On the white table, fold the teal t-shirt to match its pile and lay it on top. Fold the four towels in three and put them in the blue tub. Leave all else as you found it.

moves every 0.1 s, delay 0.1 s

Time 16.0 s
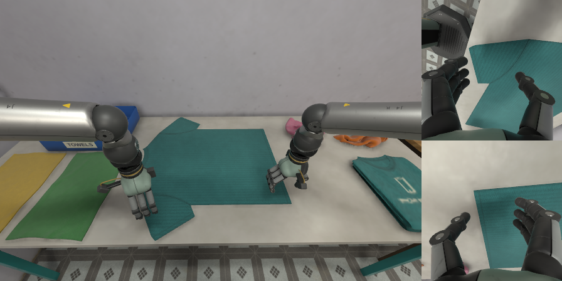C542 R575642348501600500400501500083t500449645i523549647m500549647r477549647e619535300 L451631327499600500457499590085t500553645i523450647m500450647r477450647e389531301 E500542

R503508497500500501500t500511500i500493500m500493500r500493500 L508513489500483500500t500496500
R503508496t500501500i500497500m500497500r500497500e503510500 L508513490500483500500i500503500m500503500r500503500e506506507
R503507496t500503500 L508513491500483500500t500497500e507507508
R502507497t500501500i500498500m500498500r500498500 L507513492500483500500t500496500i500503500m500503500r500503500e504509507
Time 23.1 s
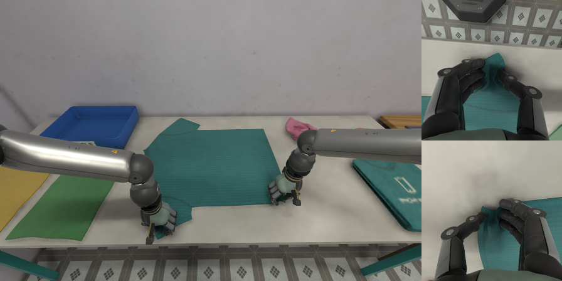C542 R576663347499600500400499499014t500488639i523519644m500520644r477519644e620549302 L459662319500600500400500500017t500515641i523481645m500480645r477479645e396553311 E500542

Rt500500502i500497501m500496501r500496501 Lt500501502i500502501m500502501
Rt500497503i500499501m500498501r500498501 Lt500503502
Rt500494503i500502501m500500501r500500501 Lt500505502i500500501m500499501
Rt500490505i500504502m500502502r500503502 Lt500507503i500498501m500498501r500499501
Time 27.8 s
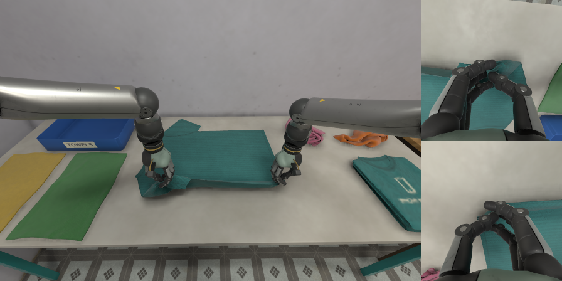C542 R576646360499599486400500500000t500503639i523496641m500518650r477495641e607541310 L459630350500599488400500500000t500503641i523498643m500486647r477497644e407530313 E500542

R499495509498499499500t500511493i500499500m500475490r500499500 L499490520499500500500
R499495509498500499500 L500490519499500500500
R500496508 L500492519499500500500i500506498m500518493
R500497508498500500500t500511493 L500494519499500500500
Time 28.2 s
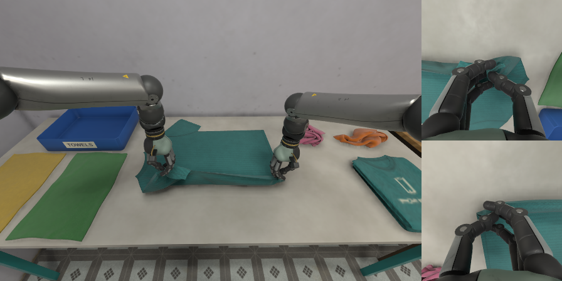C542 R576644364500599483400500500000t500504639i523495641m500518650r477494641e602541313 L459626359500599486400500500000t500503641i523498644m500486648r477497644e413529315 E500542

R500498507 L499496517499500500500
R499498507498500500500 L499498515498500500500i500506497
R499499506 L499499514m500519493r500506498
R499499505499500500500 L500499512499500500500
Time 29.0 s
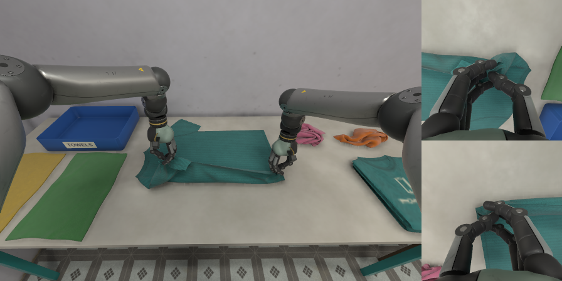C542 R576644368500598480400500500000t500504639i523495641m500518650r477494641e595542317 L459625368500599483400500500000t500503642i523499644m500486648r477497644e423530319 E500542

R500499499
hold
hold
hold
hold
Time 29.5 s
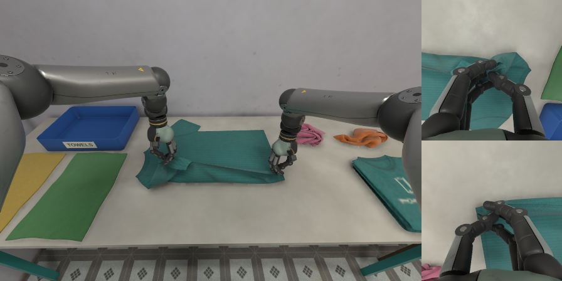C542 R576644369500598480400500500000t500504639i523495641m500518650r477494641e595542317 L459625368500599483400500500000t500502642i523499644m500486648r477497644e423530319 E500542

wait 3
R500499498
R500499497 L500499497 B501500500
R500499496 L500499496 B503500500
R500499495 L499500495 B504500500
R499499494 L499500494 B505500500
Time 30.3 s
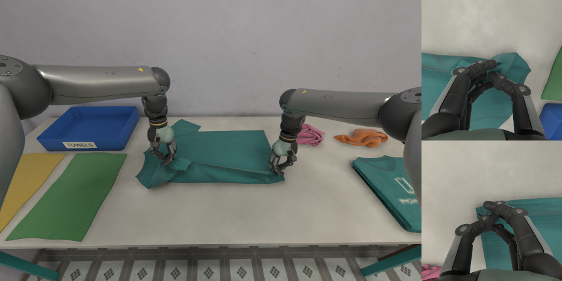C542 R576644368500598480400500500000t500504639i523495641m500518650r477494641e596542317 L459625368500599483400500500000t500502642i523499644m500486648r477497644e422530319 E500542

R499499493 L499499493 B506500500
R500498492 L499499492 B507500500
R500499491499500500500 L500499491 B507500500
R500499490 L500499490 B508500500
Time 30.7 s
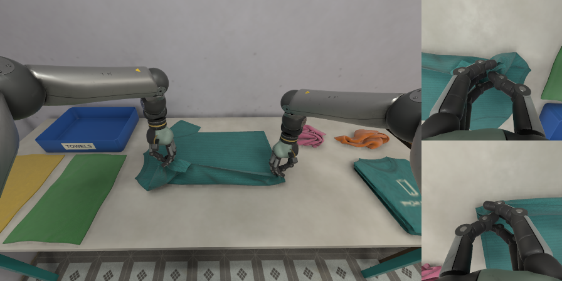C542 R576643365500598480400500500000t500504639i523495641m500518650r477494641e599542316 L459625365500599483400500500000t500502642i523499644m500486648r477497644e419530318 E500542

R500499489 L499499489 B510500500
R500499489 L499499489 B511500500
R500500488 L499500488e497497498 B511500500
R500500487 L500500487 B512500500
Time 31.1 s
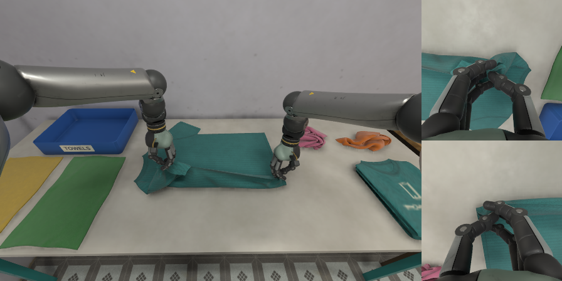C542 R576644361500598479400500500000t500504639i523495641m500518650r477494641e603541314 L459625361500599483400500500000t500502642i523499644m500486648r477497644e416529317 E500542

R500498486 L500499486 B513500500
R499498485 L500498485 B514500500
R500499485 L499499484 B514500500
R500500484 L499499485 B515500500
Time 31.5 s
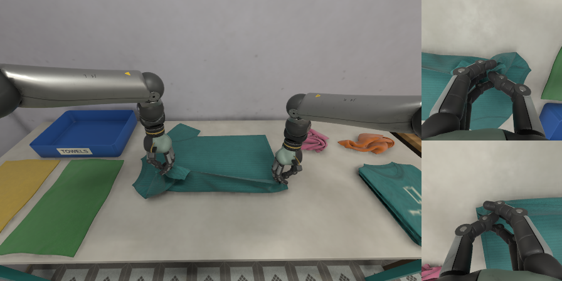C542 R576643355500598479400500500000t500504639i523495641m500518650r477494641e607540311 L459625355500599483400500500000t500502642i523499644m500486648r477497644e411528315 E500542

R500499484 L499499484 B515500500
R500499484 L500499483 B516500500
R500499483e506496495 L500500483 B516500500
R500499483e506497495 L500499483 B516500500
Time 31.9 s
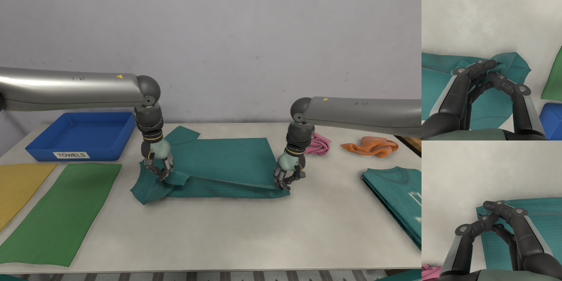C542 R576643349500598479400500500000t500504639i523495641m500518650r477494641e612540308 L459625348500599483400500500000t500502642i523499644m500486648r477497644e407528313 E500542

R500499482 L499499483 B516500500
R500499482 L499499482 B517500500
R500499482 L500500482 B517500500
R500499482 L500500483 B517500500
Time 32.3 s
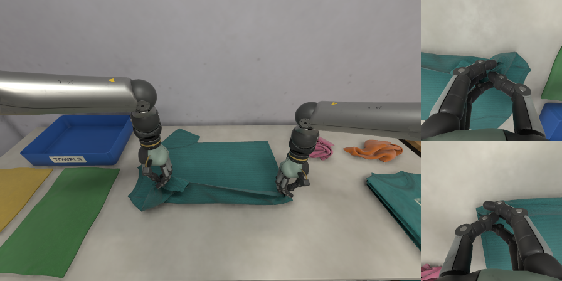C542 R576643342500598479400500500000t500504639i523495641m500518650r477494641e617539304 L459625341500599483400500500000t500502642i523499644m500486648r477497644e403528311 E500542

R500499483 L500499483 B517500500
R500499483 L499499482 B517500500
R499499482 L499499482 B517500500
R499499482 L499499483 B517500500
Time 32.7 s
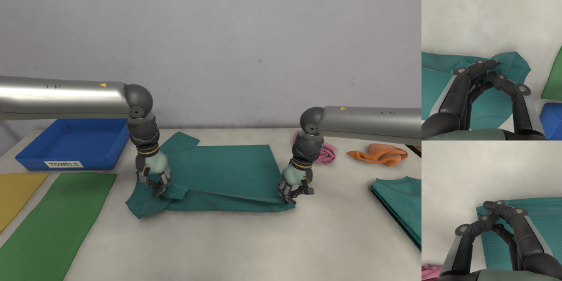C542 R576643334500598479400500500000t500504639i523495641m500518650r477494641e621540301 L459625334500599483400500500000t500502642i523499644m500486648r477497644e399529309 E500542

R500499483 L500499483e497497497 B517500500
R500500484 L500499483 B516500500
R500500484 L499499484 B515500500
R500499484 L499499485 B515500500
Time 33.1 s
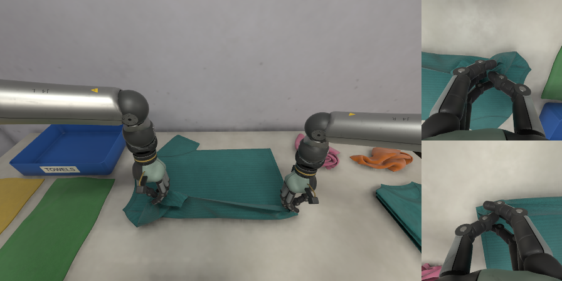C542 R576644327500598479400500500000t500504639i523495641m500518650r477494641e624540297 L459625327500599483400500500000t500502642i523499644m500486648r477497644e397528307 E500542

R500498485 L500499485 B515500500
R500499485m500474490e503498496 L500499485 B514500500
R500500486 L500500486 B513500500
R500499487 L499499487 B513500500
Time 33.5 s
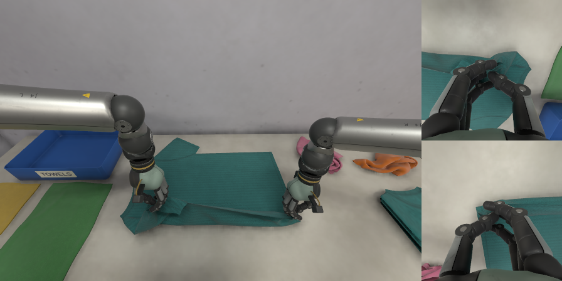C542 R576644321500598479400500500000t500504639i523495641m500518650r477494641e627540294 L459625321500599483400500500000t500502642i523499644m500486648r477497644e395529306 E500542

R500499487i500499500r500499500 L499499487 B512500500
R500499488 L500499489 B511500500
R500499490t500511494 L500500489 B510500500
R500499490 L499499490 B509500500
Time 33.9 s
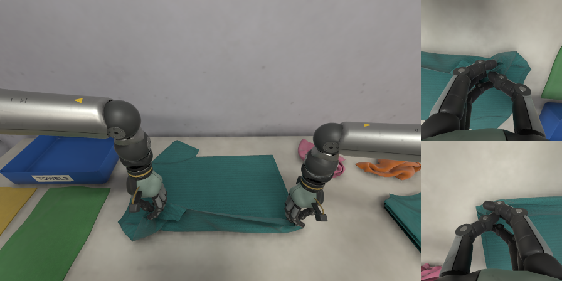C542 R576644316500598479400500500000t500505639i523494641m500518650r477494641e629541292 L459625316500599483400500500000t500502642i523499644m500486648r477497644e393529305 E500542

R499499491 L499499491 B508500500
R499499492t500511493i500499500m500473489r500499500 L500499492 B507500500
R500499493 L500500493 B506500500
R500499494 L499500494 B505500500
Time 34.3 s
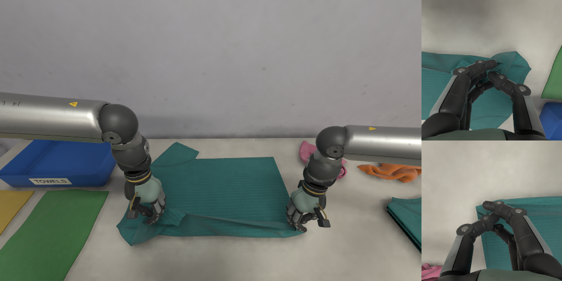C542 R576643313500598479400499500000t500506639i523494641m500518651r477493641e630541290 L459625313500599483400500500000t500502642i523499644m500486648r477497644e393529304 E500542

R500499495 L499499495 B505500500
R500500496i500499500 L500499496
R500500497 L500499497 B502500500
Rm500472489
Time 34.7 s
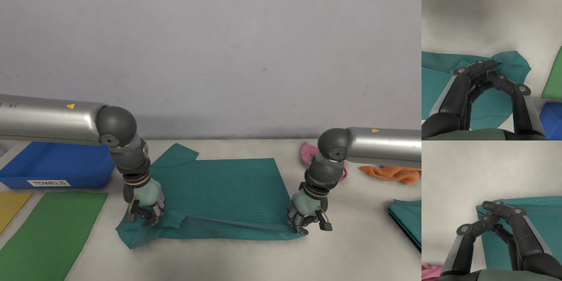C542 R576644312500598479400500500000t500506639i523493641m500518651r477493641e631542289 L459625311500599483400500500000t500502642i523499644m500486648r477497644e392529304 E500542

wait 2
Rr500499500
hold
Rt500511493
Rr500499499
Rm500472488
R500500500499500500500i500499499 L500500501499500500500
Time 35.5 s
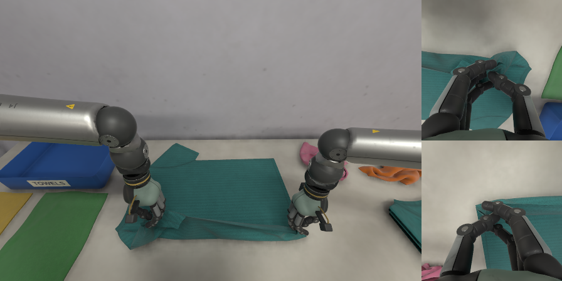C542 R576644312499598479400499500000t500506639i523492641m500518651r477491641e631542289 L459625311500599483400500500000t500502642i523499644m500486648r477497644e392529304 E500542

R499500503498500500500i500499500m500471488 L499502506498500500500e506497503
R499501505497500500500 L499504511497500500500e510495505
R499502506496500500500 L499505513496500500500e510495506
R500502507496500500500t500512493 L499507513496500500500e509499507
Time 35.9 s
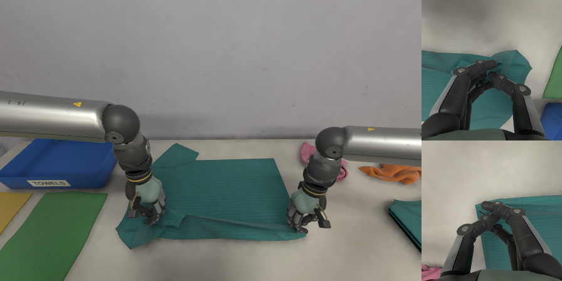C542 R576644313499597475400499500000t500506639i523492641m500518651r477491640e628542293 L459626315500598479400500500000t500502642i523499644m500486648r477497644e395528306 E500542

R500502507496500500500 L499508514496500500500
R500503506497500499500 L499509515497500500500
R500504507497500499500t500512492i500499499r500499500 L499510516497499500500
R499504508496500500500m500469488 L499512516497499500500
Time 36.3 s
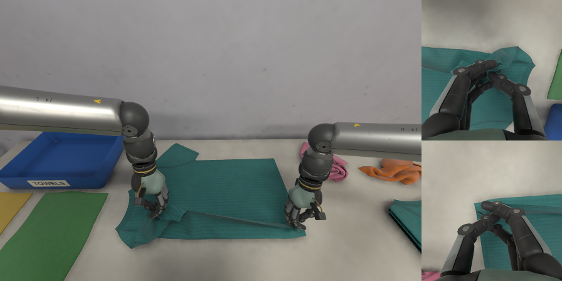C542 R576646316500595470400500500000t500507640i523492641m500519651r477491640e625542297 L459630321500596473400500500000t500502642i523499644m500486648r477498644e400530309 E500542

R499505508496500500500t500512492i500498500 L499513516496500500500
R500506507496499500500i500499500r500499500 L500514516496500500500
R500506507497500500500t500513491i500499500m500469487 L500515516497500500500
R500506507497500500500r500499500 L499515516497500500500
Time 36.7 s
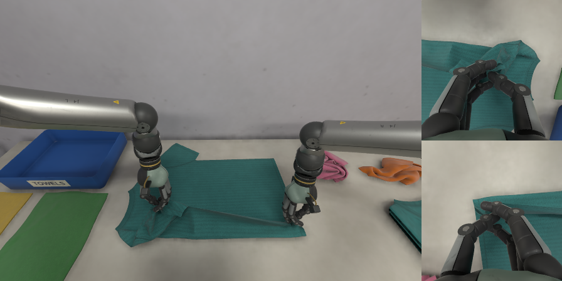C542 R576648320500593464400500500000t500507640i523490641m500518652r477490640e620544301 L459637329500594467400500499000t500502642i523499644m500486648r477498644e406535314 E500542

R499506507496500500500i500499500m500468487 L499515516497500500500
R499506507496500500500 L499516515497500500500
R500507507497500500500t500514491r500499500 L499516515497500500500
R500507506497500499500 L500516513497500500500
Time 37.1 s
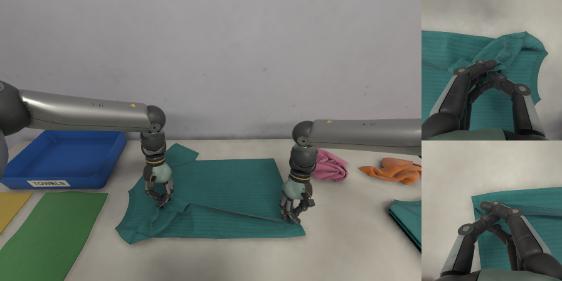C542 R576651324499591459400499500000t500506640i523490641m500519652r477489640e615546306 L459644336500593462400500500000t500502642i523499644m500486648r477498644e413540318 E500542

R500507506497500499500 L500515512497500500500
R499506505497499500500 L499514512497499500500
R499506504496499500500 L499514511497499500500
R500506504496500500500 L500513511497500500500
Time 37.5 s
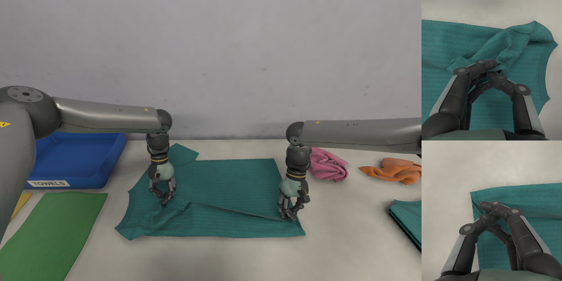C542 R576655326500589454400500499000t500507641i523489641m500520653r477489640e609549310 L459651342500590457400500499000t500502642i523500644m500486648r477498644e421545321 E500542

R500506503497500500500 L499512509497500500500
R500505502497500500500 L499511508497500500500
R499504503496500500500 L499510506496500500500
R499502502 L499506504
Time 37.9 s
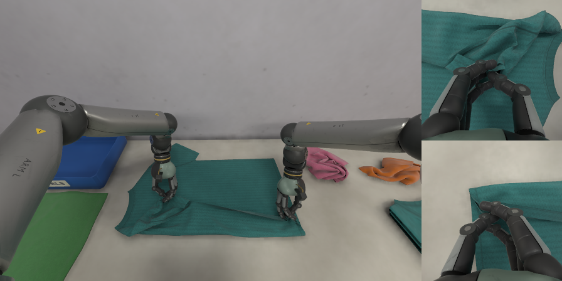C542 R576657328500586449400500500000t500506641i523489641m500520653r477489640e604551313 L459656346500588452400500500000t500502642i523500644m500485648r477497644e431551324 E500542

R500501500499500499500 Lr500506497
R500499498 L499500499
hold
Lm500520492
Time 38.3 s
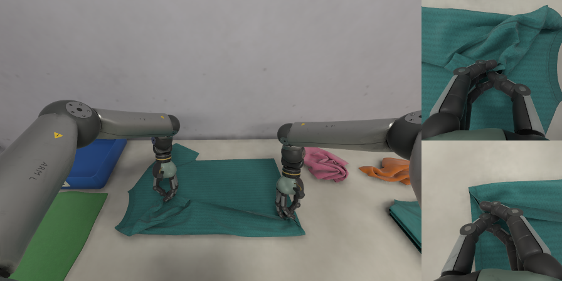C542 R576658328500585447400500500000t500507641i523489641m500520653r477489640e603552314 L459657347500587451400500500000t500502641i523500643m500485648r477498644e432552324 E500542

hold
L499498498
R499497497502500500500 L500494495501500500500
R499494495503500500500 L501489493503500500500
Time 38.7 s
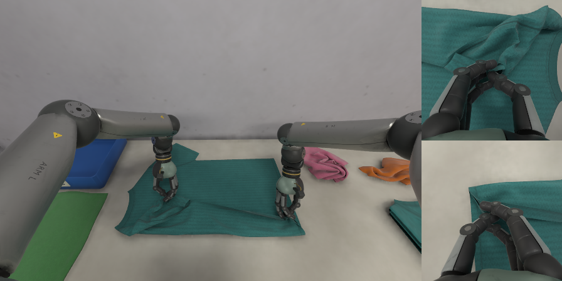C542 R576658328500585448400500500000t500506641i523489641m500520653r477489640e604551313 L459657346500587451400500500000t500502641i523500643m500486648r477498644e431551323 E500542

R499492493504500500500 L502486491505500500500
R498491493504500500500 L502485489505500500500e484485495
R497491493504500500500 L502484488504500500500
R497491493504500500500 L502483487504500500500
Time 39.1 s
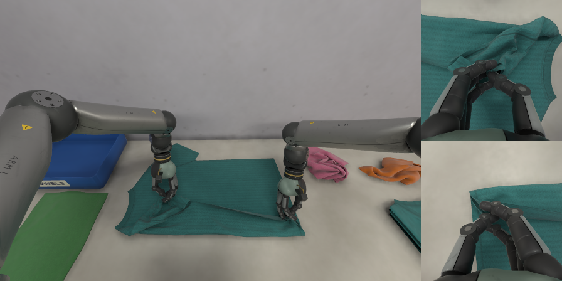C542 R575654326500588453400500500000t500507641i523489641m500520653r477489640e610549310 L460650343500590457400500500000t500502641i523500643m500486648r477498643e422544321 E500542

R498491492504500500500 L502483485504500500500r500505498
R498490491504500500500 L502482483504500500500
R497490489504500500500e510491492 L503482481503500500500
R498491488504500500500 L503483481503500500500
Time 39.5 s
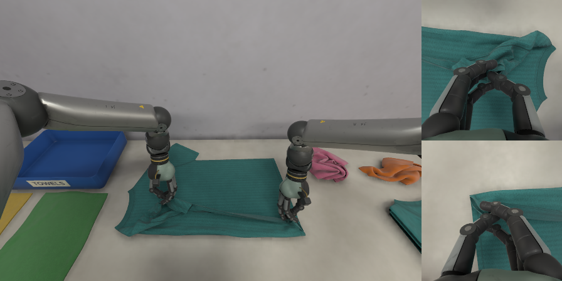C542 R574651323500591459400500500000t500507641i523489641m500520653r477489640e615545305 L461643336500593463400500500000t500501641i523500643m500485648r477503641e413539318 E500542

R498491488503500500500 L503484480504500500500
R497492488503500500500 L503484478504500500500
R497492487504500500500 L503485476503500500500
R498493486504500500500 L502487476503500500500
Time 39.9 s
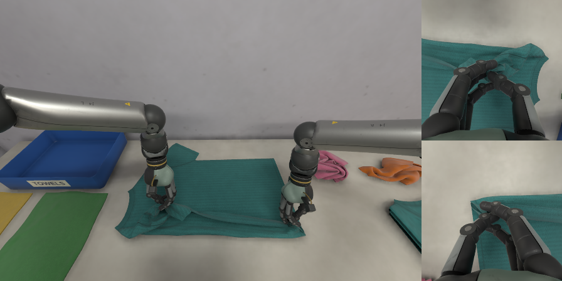C542 R573647318500593464400500500000t500506641i523489641m500520653r477489640e620543301 L463637327500595468400500500000t500501641i523500643m500485648r477503641e406535314 E500542

R498494485504500501500 L502488475504500500500e487491491
R498496485504500500500 L503490474504500500500e489491492
R499497485503500500500 L503492473504500500500
R499498485503500500500 L502494474504500500500
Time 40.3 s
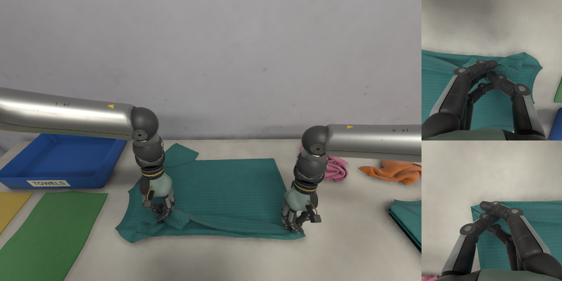C542 R573646312500595469400500500000t500507641i523489641m500520653r477489640e625543296 L464632316500597475400500500000t500501641i523501643m500485648r477503641e400532310 E500542

R499499485504500500500 L501496474503500500500
R499500486504500500500 L501498475503500500500
R499501486504500500500 L502501475504500500500i500505498
R498503487504500500500 L502503476504500500500
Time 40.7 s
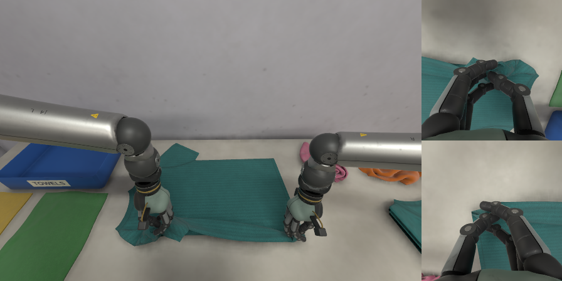C542 R572646306500597475400500500000t500506641i523489641m500520653r477489640e629544292 L465632306500598480400500500000t500501641i523501643m500485648r477503641e398532309 E500542

R499504488504500500500 L501505478504500500500
R499504489504500500500 L500507480504500500500
R499504491504500500500 L500508483504500500500e502503503
R500504491504500500500 L500508485504500500500e504502503
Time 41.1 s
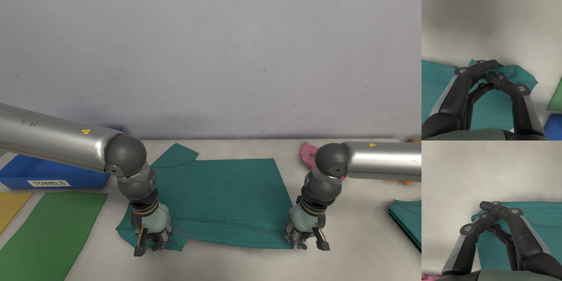C542 R572648302500598481400500500000t500507641i523489641m500520653r477489640e632546289 L465635298500599486400500500000t500501641i523502643m500485648r477503641e398534309 E500542

R500504492504500500500e502500497 L500508487504500500500e504504504
R499503494503500500500e502500498 L500508489504500500500
R499501497502500500500e501501499 L499504494
L499501497
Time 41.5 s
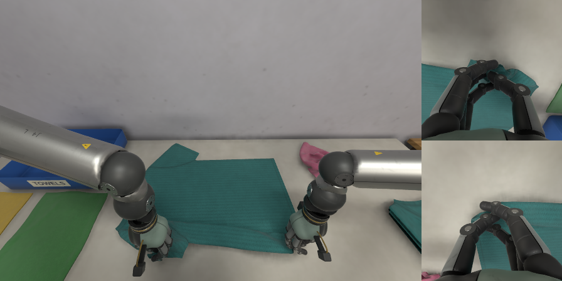C542 R572650300500599486400500500000t500507641i523489641m500520653r477489640e633546288 L465638294500600491400500500000t500501641i523502643m500485648r477503641e400535311 E500542

hold
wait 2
E500505
E500523
E500547
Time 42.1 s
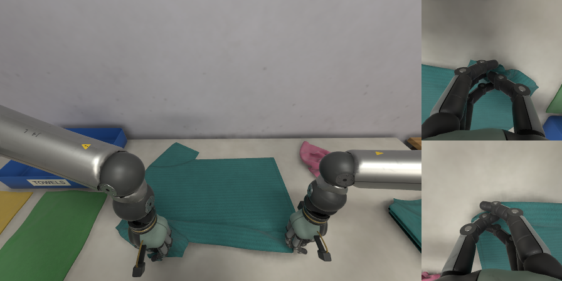C543 R572649300500599486400500500000t500507641i523489641m500520653r477489640e633545288 L465637294500600491400500500000t500501641i523502643m500485648r477503641e400535311 E500544

E500562
E500556
hold
hold
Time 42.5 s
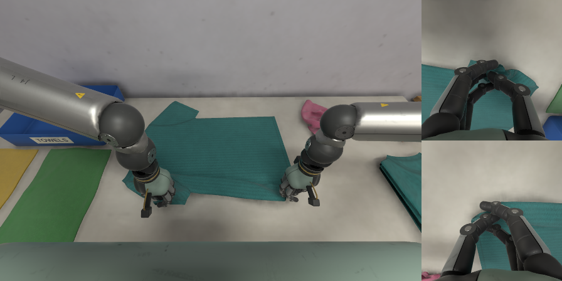C556 R572646303500599486400500500000t500507641i523489641m500520653r477489640e633542291 L465634297500600491400500500000t500501641i523502643m500485648r477503641e400531314 E500557

hold
hold
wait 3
L499497499499500500500
R500498498 L499494498497500500500
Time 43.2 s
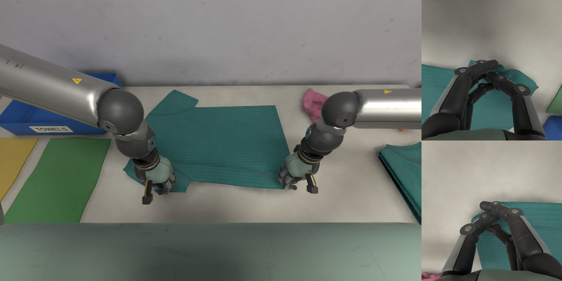C558 R572646304500599486400500500000t500507641i523489641m500520653r477489640e633542291 L465634297500600491400500500000t500501641i523502643m500485648r477503641e400531314 E500558

R500497498499500500500 L499493497495500500500
R500497498 L499492497495500500500
R500497498499500500500 L499491497494500500500
R500497497499500500500 L498490497493500500500
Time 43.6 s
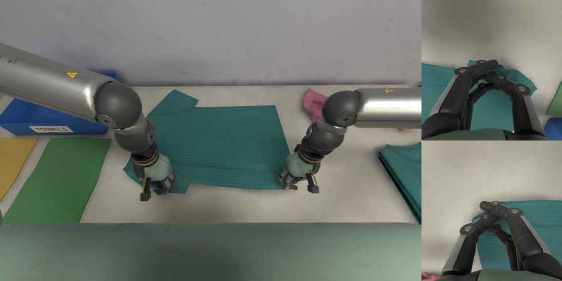C558 R572645303500599485400500500000t500507641i523489641m500520653r477489640e633542291 L465631296500599484400500500000t500501641i523502643m500485648r477503641e398529313 E500558

R500497497498500500500 L498490496493500500500
R500496497 L499490496493500500500
R500496498499500500500 L499489496493500500500
R501496498499500500500 L498489496493500500500
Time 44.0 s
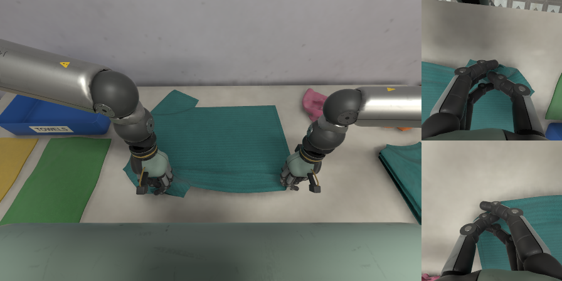C558 R572644302500598482400500500000t500506641i523489641m500520653r477489640e633541290 L465626295500596474400500500000t500501641i523502643m500485648r477503641e396528311 E500558

R501497498499500499500 L498490496493500500500
R500497498498500499500 L498490497494500500500
R500497498 L499491497494500500500
R500497498 L499492497494500499500
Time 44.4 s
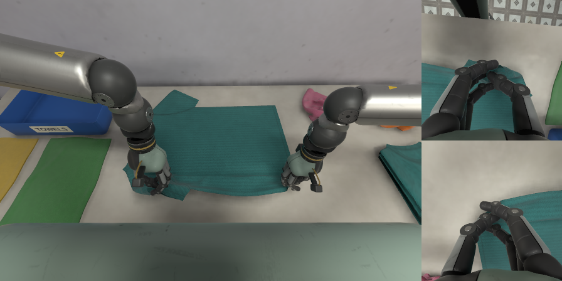C558 R573643302500598480400500500000t500507641i523489641m500520653r477489640e633541291 L464622294500593464400500500000t500501641i523502643m500485648r477503641e395527310 E500558

R500497498499500500500 L499492497495500499500
R500497498 L499493497497500500500e501495499
L499497498498500501500m500521492
L500499499
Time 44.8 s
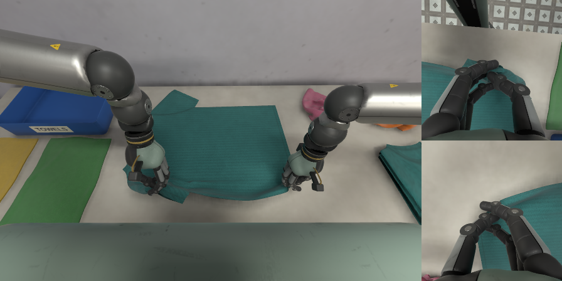C558 R573642301500598479400500500000t500506641i523489641m500520653r477489640e633540291 L464619293500591458400500500000t500501641i523503643m500485648r477503641e395526310 E500558

hold
Lt500485491
Lt500485491
hold
Lt500485491r500501500
Li500503499m500522491
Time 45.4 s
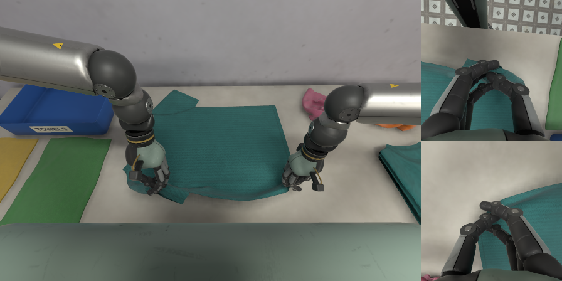C558 R573642301500598479400500500000t500507641i523489641m500520653r477489640e633540291 L464619293500591458400500500000t500499641i523504642m500484649r477503641e395526310 E500558

L499500499
R500502499499500500500 L498504498m500523491
R501504499498500500500 L497508497
R502505499498500500500 L497511498i500502499
R502505500498500500500 L497512500499500500500
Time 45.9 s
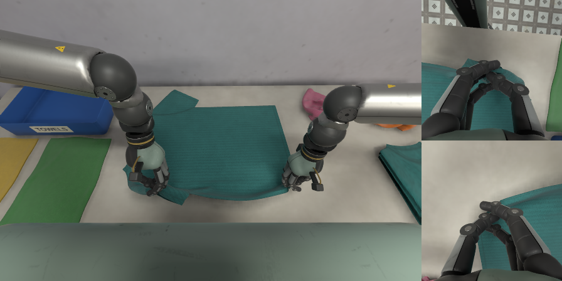C558 R573643301500597477400500500000t500506641i523489641m500520653r477489640e633541291 L463622292500591458400500500000t500499641i523505642m500484649r477504641e395528310 E500558

R502505502497500500500 L496512501t500485491
R502505504497500500500 L496513504
R502504505498500500500 L496513508r500501500
R502503507498500500500 L496511510500500499500
